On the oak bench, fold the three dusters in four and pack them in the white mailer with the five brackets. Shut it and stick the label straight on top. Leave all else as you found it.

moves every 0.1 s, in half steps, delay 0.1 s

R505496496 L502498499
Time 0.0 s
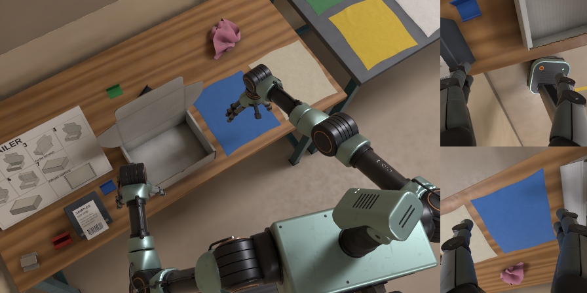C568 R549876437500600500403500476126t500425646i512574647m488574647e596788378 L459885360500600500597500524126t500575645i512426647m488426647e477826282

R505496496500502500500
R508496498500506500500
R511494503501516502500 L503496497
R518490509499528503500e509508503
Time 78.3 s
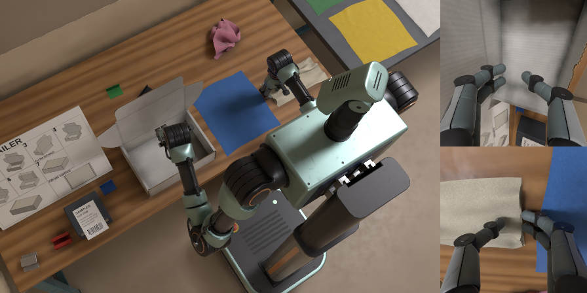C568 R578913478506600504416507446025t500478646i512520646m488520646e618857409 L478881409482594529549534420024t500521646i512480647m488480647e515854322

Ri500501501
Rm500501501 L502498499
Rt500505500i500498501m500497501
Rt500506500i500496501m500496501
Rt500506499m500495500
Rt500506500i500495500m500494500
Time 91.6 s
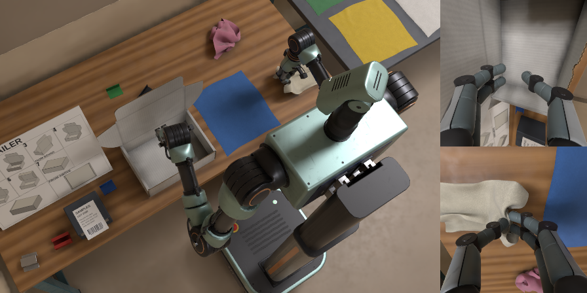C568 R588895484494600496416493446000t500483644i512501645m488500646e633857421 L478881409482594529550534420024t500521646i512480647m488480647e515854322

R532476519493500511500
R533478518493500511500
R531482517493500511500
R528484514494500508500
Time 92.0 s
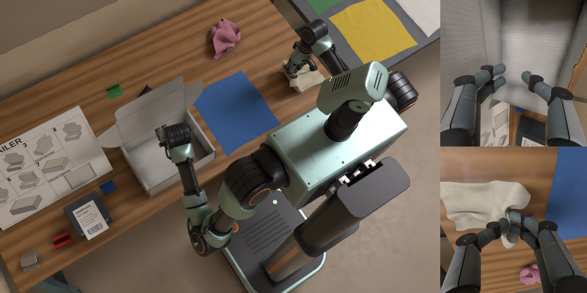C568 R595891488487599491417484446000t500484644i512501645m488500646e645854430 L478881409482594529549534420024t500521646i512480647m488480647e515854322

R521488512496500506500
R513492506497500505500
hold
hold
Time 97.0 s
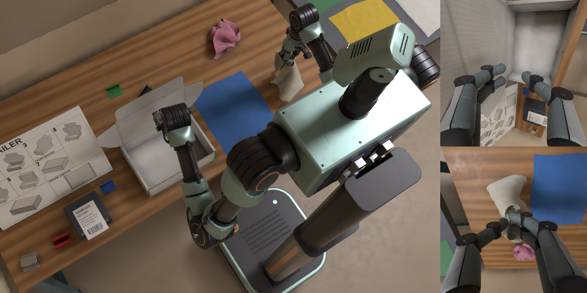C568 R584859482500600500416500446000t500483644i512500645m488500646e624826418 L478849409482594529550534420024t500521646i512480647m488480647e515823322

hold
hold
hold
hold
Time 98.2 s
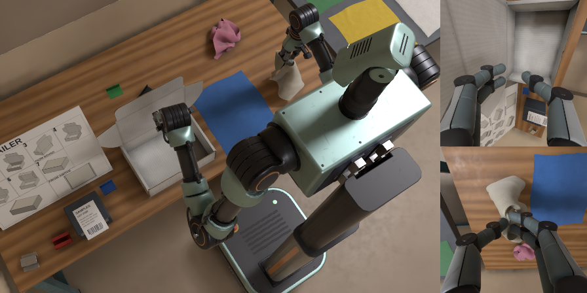C568 R584859482500600500416500446000t500483644i512500645m488500646e624826418 L478849409482594529550534420024t500521646i512480647m488480647e515823322

hold
hold
hold
hold
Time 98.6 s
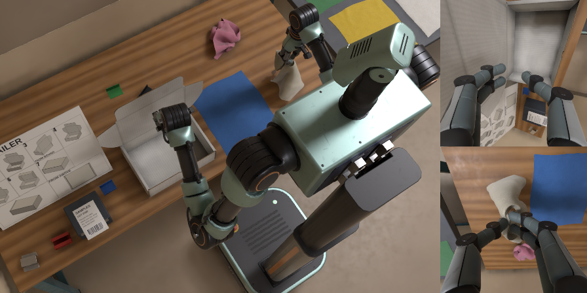C568 R584859482500600500416500446000t500483644i512500645m488500646e624826418 L478849409482594529550534420024t500521646i512480647m488480647e515823322

hold
R503502501
R505506503
R508512506
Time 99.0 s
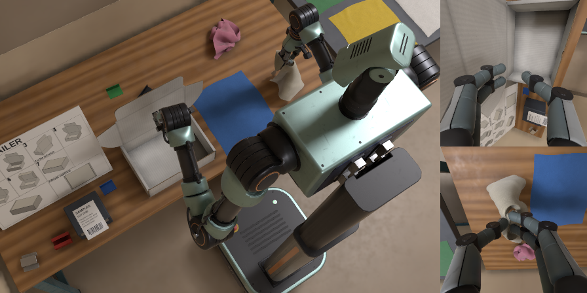C568 R584860483500600500416500446000t500483644i512500645m488500646e624826418 L478849409482594529550534420024t500521646i512480647m488480647e515823322

R511516509
R516520511
R520522515
R522520516
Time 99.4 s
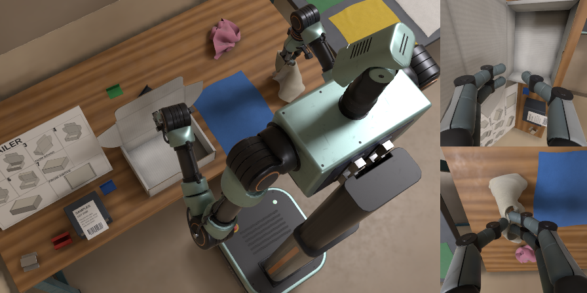C568 R586864485500600500416500446000t500483644i512500645m488500646e627826420 L478849409482594529550534420024t500521646i512480647m488480647e515823322

R522518516
R524514515
R526514517
R529512518
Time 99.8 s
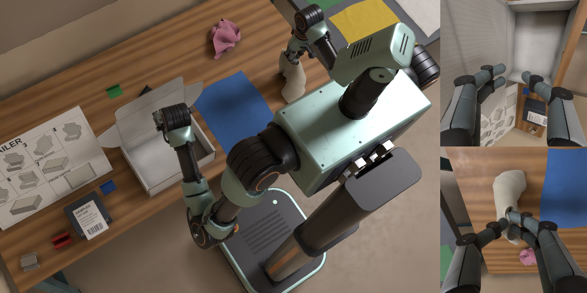C568 R591868489500600500416500446000t500483644i512500645m488500646e633826423 L478849409482594529549534420024t500521646i512480647m488480647e515823322

R529512518
R526514517
R526516515
R526516515
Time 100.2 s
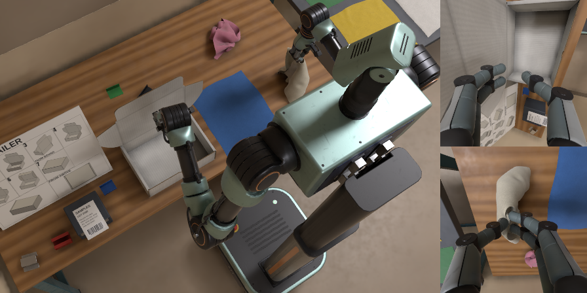C568 R597871493500600500416500446000t500483644i512500645m488500646e640825427 L478849409482594529549534420024t500521646i512480647m488480647e515823322

R525518513
R525518513
R525518513
R523520513
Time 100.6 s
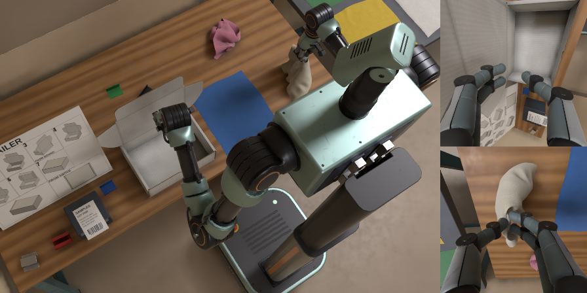C568 R602875496500600500416500446000t500483644i512500645m488500646e643824428 L478849409482594529549534420024t500521646i512480647m488480647e515823322

R523522513
R523520513
R523520513
R523520513
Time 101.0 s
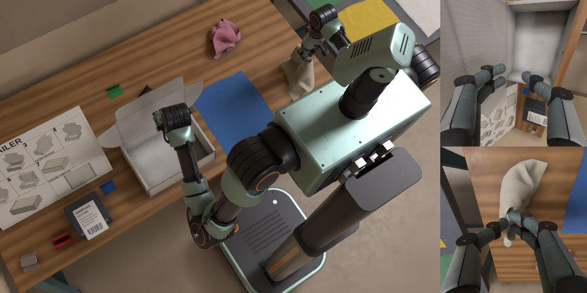C568 R606880499500600500416500446000t500483644i512500645m488500646e647823430 L478849409482594529549534420024t500521646i512480647m488480647e515823322

R523520513
R523520511
R523520511
R523520511
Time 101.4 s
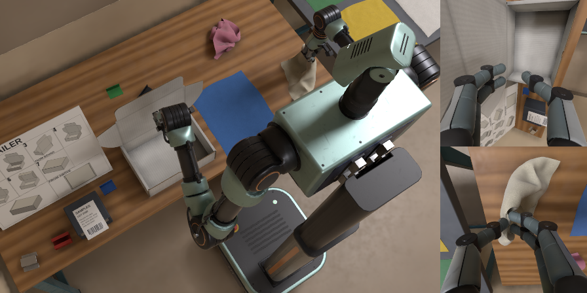C568 R611884502500600500416500446000t500483644i512500645m488500646e650822432 L478849409482594529549534420024t500521646i512480647m488480647e515823322

R521522512
R521522512
R523522511
R523522511
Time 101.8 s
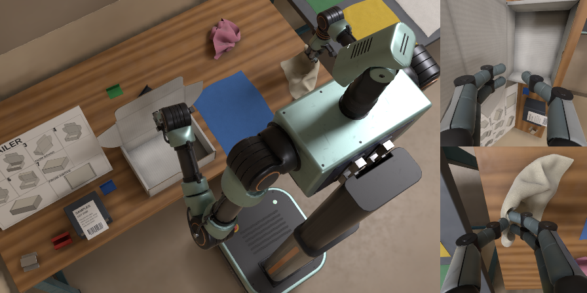C568 R616890505500600500416500446000t500483644i512500645m488500646e652821434 L478849409482594529549534420024t500521646i512480647m488480647e515823322

R521522512
R518520511
R517516507
R512512504
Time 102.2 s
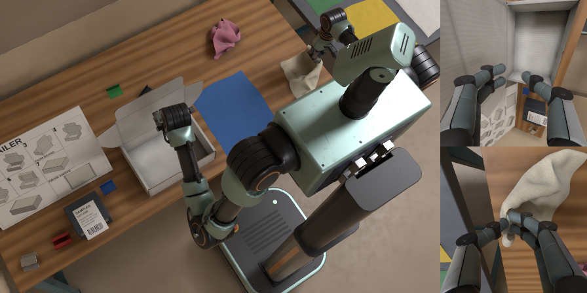C568 R620894507500600500416500446000t500483644i512500645m488500646e652820436 L478849409482594529549534420024t500521646i512480647m488480647e515823322

R508506504
hold
hold
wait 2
R501494497
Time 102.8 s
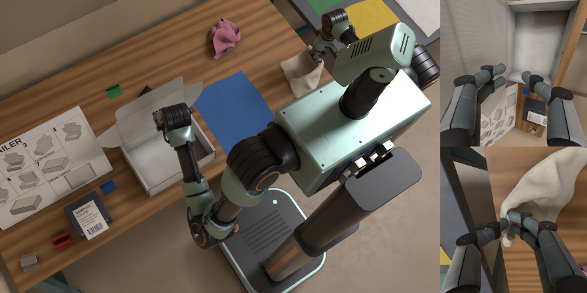C568 R621896508500600500416500446000t500483644i512500645m488500646e652820437 L478849409482594529549534420024t500521646i512480647m488480647e515823322

R502486499500498500500
R504474501
R507462502
R509454501
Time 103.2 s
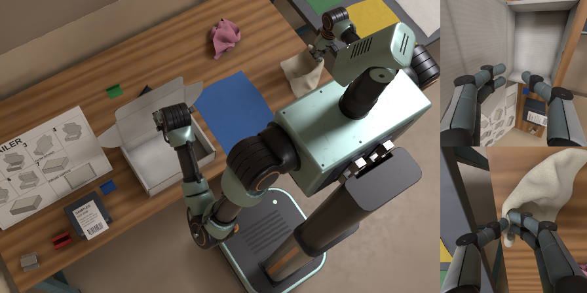C568 R621892508500600500416500446000t500483644i512500645m488500646e654819437 L478849409482594529549534420024t500521646i512480647m488480647e515823322

R510450505
R513450506
R516448510
R516454510
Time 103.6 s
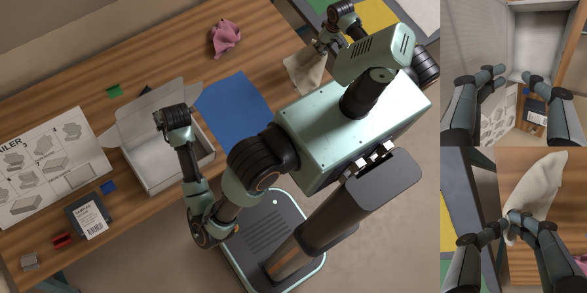C568 R623883510500600500416500446000t500483644i512500645m488500646e658817438 L478849409482594529549534420024t500521646i512480647m488480647e515823322

R518456511
R521456514
R524456515
R530454520
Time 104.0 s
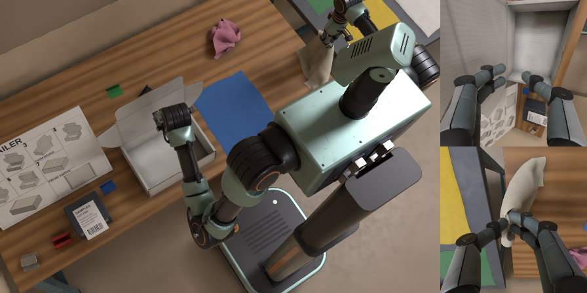C568 R627874512500600500416500446000t500483644i512500645m488500646e663814441 L478849409482594529549534420024t500521646i512480647m488480647e515823322

R535454524
R536458526
R536462526
R533470523
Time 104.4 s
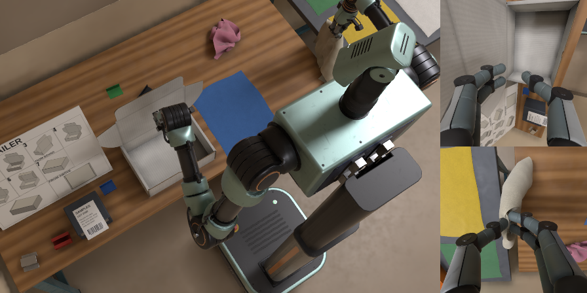C568 R634865517500600500416500446000t500483644i512500645m488500646e669808446 L478849409482594529549534420024t500521646i512480647m488480647e515823322

R532480519
R526498517
R526512515
R520532510
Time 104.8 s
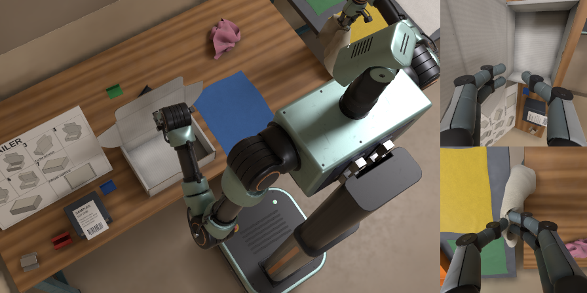C568 R641862523500600500416500446000t500483644i512500645m488500646e672804449 L478849409482594529549534420024t500521646i512480647m488480647e515823322

R518548509
R512554504
R506550500
R501548497
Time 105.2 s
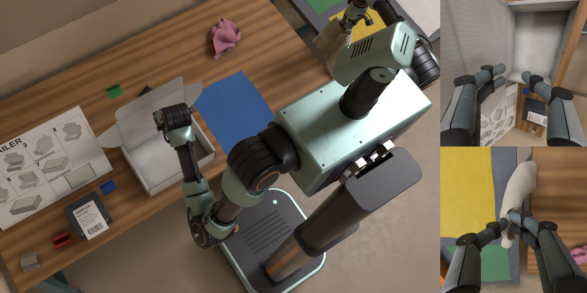C568 R644871525500600500416499446000t500483644i512500645m488500646e670805449 L478849409482594529549534420024t500521646i512480647m488480647e515823322

R499548496
R497548497
R496546495
R494542494
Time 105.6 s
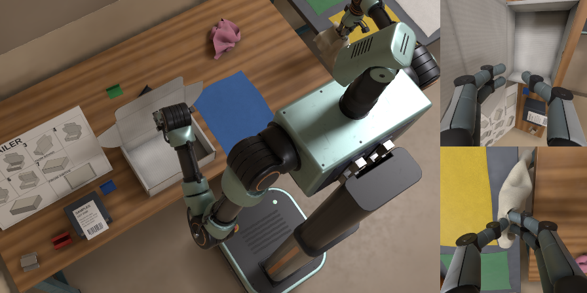C568 R644883524500600500416499446000t500483644i512500645m488500646e663809449 L478849409482594529549534420024t500521646i512480647m488480647e515823322

R494538494
R494528496
R496516495
hold
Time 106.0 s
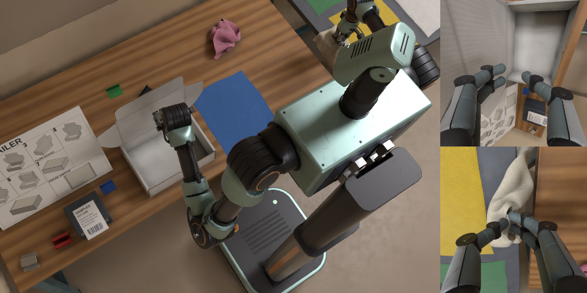C568 R643890524500600500416500446000t500483644i512500645m488500646e660810449 L478849409482594529549534420024t500521646i512480647m488480647e515823322

hold
hold
hold
hold
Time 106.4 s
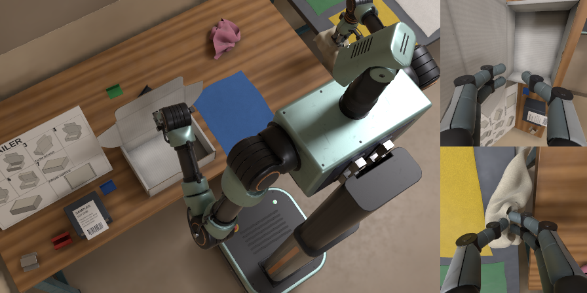C568 R643891524500600500416500446000t500483644i512500645m488500646e660810449 L478849409482594529549534420024t500521646i512480647m488480647e515823322

hold
R499490498
R499482498
R499466496
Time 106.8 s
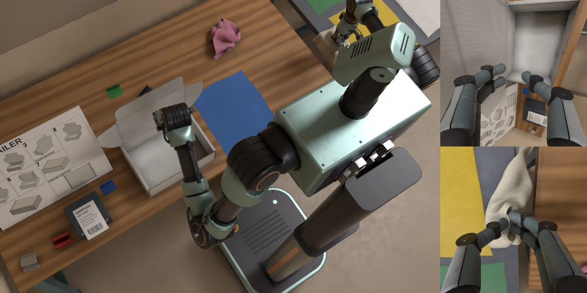C568 R643890524500600500416500446000t500483644i512500645m488500646e661810449 L478849409482594529549534420024t500521646i512480647m488480647e515823322

R498454494
R496444493
R492440490
R487440487
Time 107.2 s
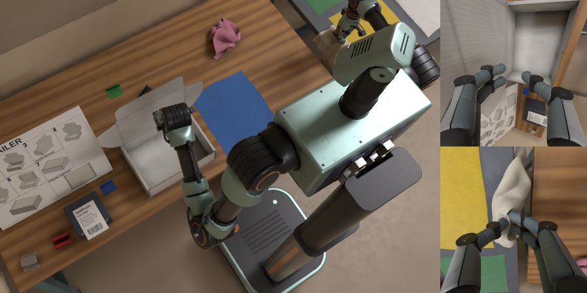C568 R642882523500600500416500446000t500483644i512500645m488500646e665809448 L478849409482594529549534420024t500521646i512480647m488480647e515823322

R485444486499502498500
R482450483499508498500
R479452480500514500500
R473454469500518500500
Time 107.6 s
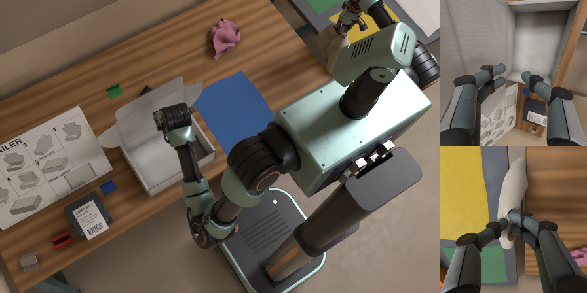C568 R639870521501600500415501448000t500483644i512500645m488500646e669808447 L478849409482594529549534420024t500521646i512480647m488480647e515823322

R467456463500522500500
R459460459500524500500
R459470459498524501500
R462480460498524501500
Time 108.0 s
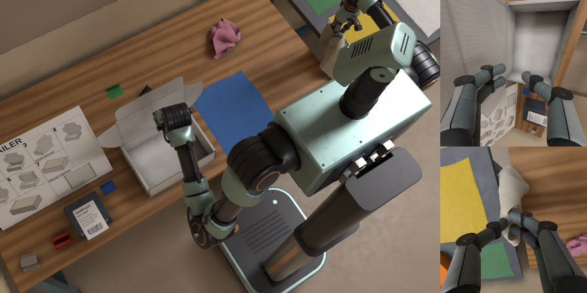C568 R632862514501600501408501461000t500483644i512500645m488500646e671808444 L478849409482594529549534420024t500521646i512480647m488480647e515823322

R467490464500528500500
R471496470500530500500
R473498469501532502500
R473498469499534503500
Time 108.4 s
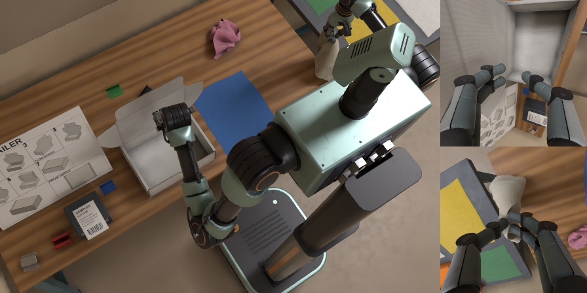C568 R625859507501600500402501480000t500483644i512500645m488500646e669811441 L478849409482594529549534420024t500521646i512480647m488480647e515823322

R473500469498534501500i500491496
R474500471500534500500
R474500471500534500500
R474500471500534500500
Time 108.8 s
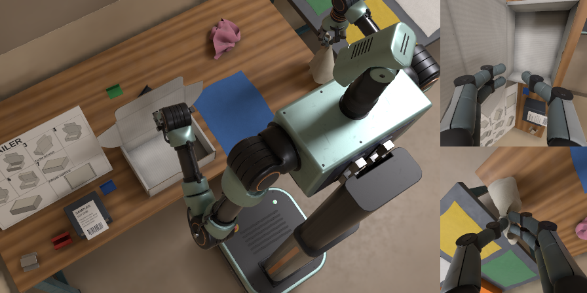C568 R618860500500600500400500508000t500483644i512500645m488500646e664816437 L478849409482594529549534420024t500521646i512480647m488480647e515823322

R476500472500532500500
R476500472500532500500
R477500474500534500500
R479502473500534500500
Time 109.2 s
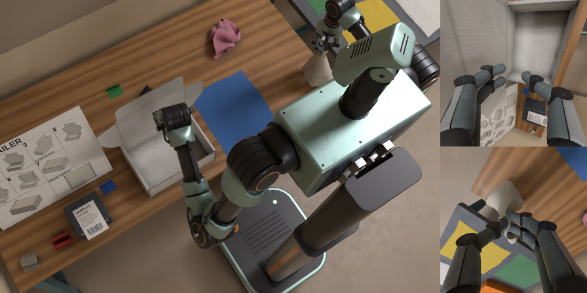C568 R614860495501600500404501528000t500483644i512499645m488500646e661818434 L478849409482594529549534420024t500521646i512480647m488480647e515823322

R479504475500534500500
R479504475500534500500
R481504475500534500500
R482506477500534500500
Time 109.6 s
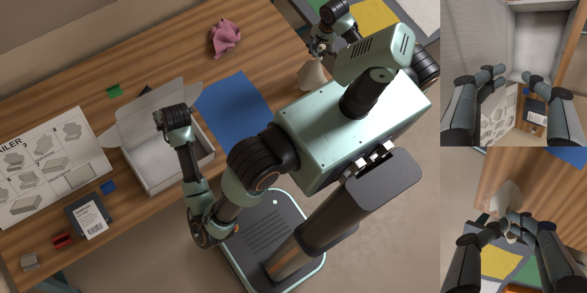C568 R609861491501600500414501552000t500483644i512499645m488500646e655822429 L478849409482594529549534420024t500521646i512480647m488480647e515823322

R482506477500534500500
R482508478500534500500
R485508480500532500500
R488508483500530500500
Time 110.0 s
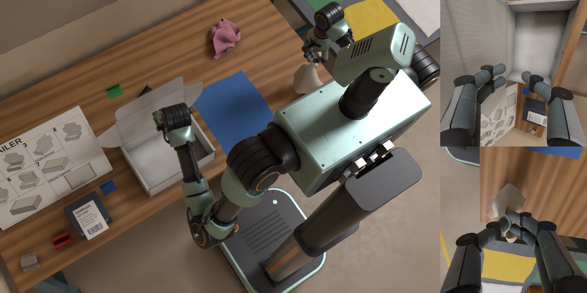C568 R605863486501600499432501573000t500484644i512499645m488500646e649825423 L478849409482594529549534420024t500521646i512480647m488480647e515823322

R491508484500526500500
R494506489500518500500
R498504492500512500500
hold
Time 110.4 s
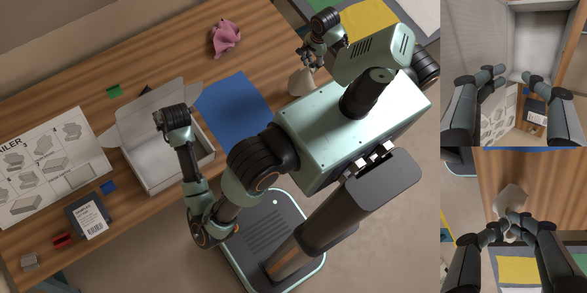C568 R603865483501600499444501583000t500484644i512499645m488500646e647825421 L478849409482594529550534420024t500521646i512480647m488480647e515823322

hold
hold
hold
B493500500
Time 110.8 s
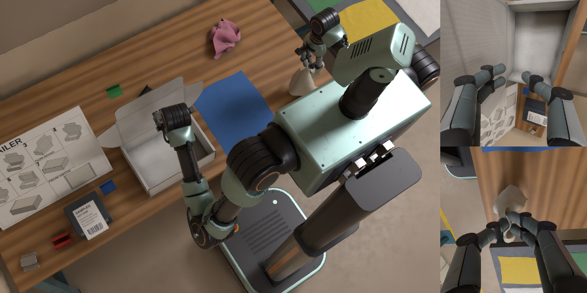C568 R603865483501600499446501584000t500484644i512499645m488500646e647826420 L478849409482594529549534420024t500521646i512480647m488480647e515823322

B479500501
R503496495 B463500501
B451500501
B443500501
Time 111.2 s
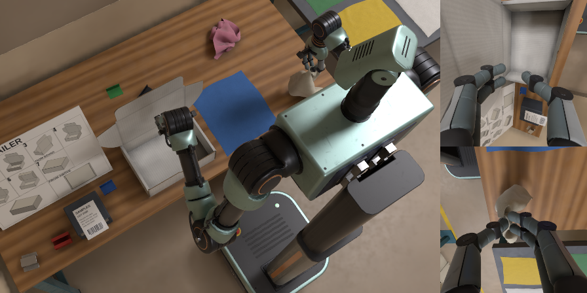C568 R605866478501600499446502584000t500484644i512499645m488500646e651826414 L481850404482594528550533420024t500521646i512480647m488480647e519823315

B440499502
B442499502
B451500502
B461500501
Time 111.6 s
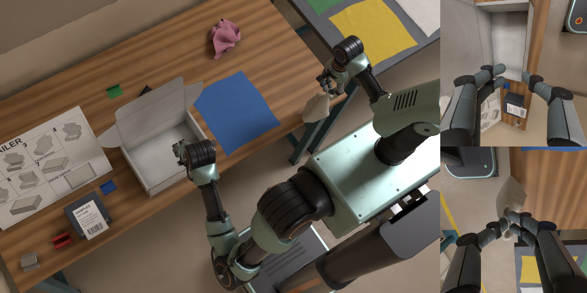C568 R621864453500600500445501584000t500484644i512499645m488500646e666826390 L497849377481594529550535421024t500521646i512480647m488480647e535823290

B477500501
hold
hold
hold
